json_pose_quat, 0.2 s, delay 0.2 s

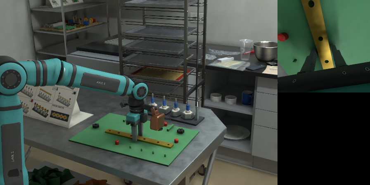R 631 -7 23, 0 0 -100, 89 45 -1, 40. Camera -188 -1311 799, 50 79 -35, 84 -55 -3
{"arm": {"position": [0.631, -0.007, 0.023], "rotation": [0.001, -0.526, -0.851, 0.003], "gripper": 0.040}}

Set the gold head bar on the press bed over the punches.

{"arm": {"position": [0.631, -0.007, 0.032], "gripper": 0.000}}
